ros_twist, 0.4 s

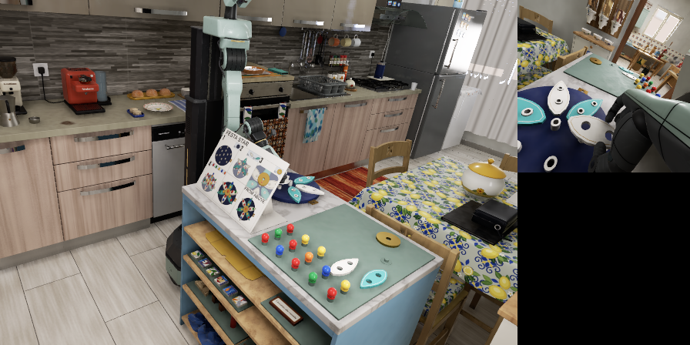R 556 -63 72, 2 20 -98, 99 -10 0, 28, tips 22 24 129, 22 88 131, 8 54 76, -13 52 67. Base. Camera 1628 -1123 812, -68 60 -43, 62 78 11

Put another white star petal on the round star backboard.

twist: {linear: {x: -0.009, y: 0.000, z: -0.059}, angular: {x: 0.02, y: -0.02, z: 0.04}}
gripper: {position: 0.012}
thumb: {thumb_x: 0.000, thumb_y: 0.000, thumb_z: 0.000}
index: {index_x: 0.000, index_y: 0.000, index_z: 0.000}
middle: {middle_x: 0.000, middle_y: 0.000, middle_z: 0.000}
ring: {ring_x: 0.000, ring_y: 0.000, ring_z: 0.000}
cmd_vel: {linear: {x: 0.000, y: 0.000}, angular: {z: 0.000}}
